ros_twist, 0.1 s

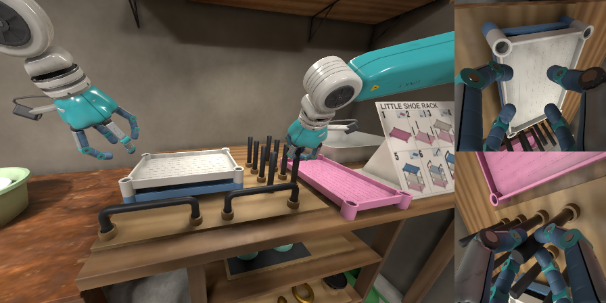R 475 -371 129, 51 -33 -80, -11 89 -44, 16, tips 0 -14 123, 15 0 123, 0 15 123, -14 0 123. L 553 72 180, 43 -26 -87, 76 62 18, 50, tips 0 32 123, 32 0 123, 0 -32 123, -32 0 123. Base. Head -21 20. Camera 164 -34 279, 88 -34 -34, -36 -93 0

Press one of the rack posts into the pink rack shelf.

right_twist: {linear: {x: 0.003, y: -0.004, z: 0.102}, angular: {x: 0.23, y: 0.36, z: 0.00}}
right_gripper: {position: 0.000}
right_thumb: {thumb_x: 0.000, thumb_y: 0.000, thumb_z: 0.000}
right_index: {index_x: 0.000, index_y: 0.000, index_z: 0.000}
right_middle: {middle_x: 0.000, middle_y: 0.000, middle_z: 0.000}
right_ring: {ring_x: 0.000, ring_y: 0.000, ring_z: 0.000}
left_twist: {linear: {x: 0.000, y: 0.000, z: 0.000}, angular: {x: 0.00, y: 0.00, z: 0.00}}
left_gripper: {position: 0.051}
left_thumb: {thumb_x: 0.000, thumb_y: 0.000, thumb_z: 0.000}
left_index: {index_x: 0.000, index_y: 0.000, index_z: 0.000}
left_middle: {middle_x: 0.000, middle_y: 0.000, middle_z: 0.000}
left_ring: {ring_x: 0.000, ring_y: 0.000, ring_z: 0.000}
cmd_vel: {linear: {x: 0.000, y: 0.000}, angular: {z: 0.00}}
head: {pan: 0.00, tilt: 0.00}
